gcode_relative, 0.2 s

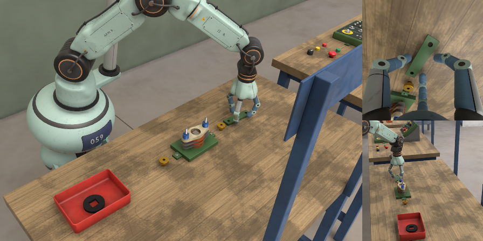R 456 312 25, 0 0 -100, 97 -25 0, 54, tips 0 -35 147, 30 17 146, -30 17 147. Base. Camera 911 -649 791, -47 63 -61, 78 62 5

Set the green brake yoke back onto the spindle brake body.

G91 G1 X0.4 Y0.2 Z-8.1 A0.0 B0.0 C0.0 S53.4
